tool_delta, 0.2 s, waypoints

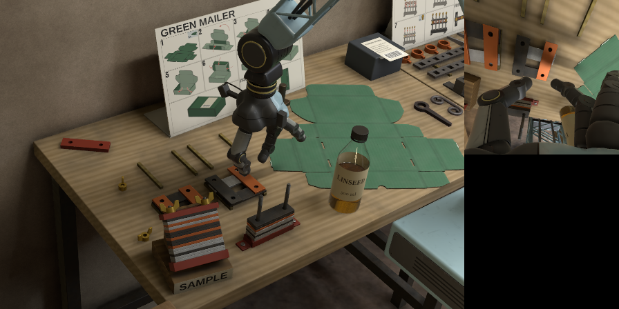R 125 941 1245, 2 100 2, 65 -3 76, 36, tips 0 -31 175, 30 121 160, 0 29 178, -30 124 157. Base. Camera 1030, 5 60 80, 100 -8 0

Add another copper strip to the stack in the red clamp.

R514508524500500520499t500500500i500504496m500500500r500499501 B500500500
